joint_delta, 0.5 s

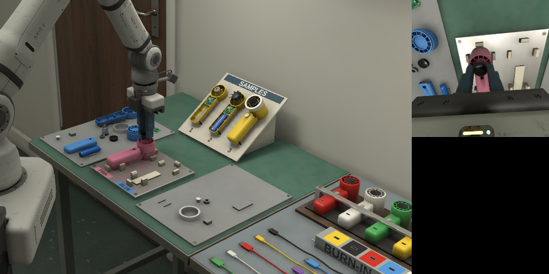R joints 36 42 106 1 32 12, 482 -309 85, 0 1 -100, -75 -66 -1, 24. Torso joints 550. Base. Camera -1230 -451 942, 89 -1 -45, 0 -100 2

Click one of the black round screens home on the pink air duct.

R500516498500486499495 B500500500
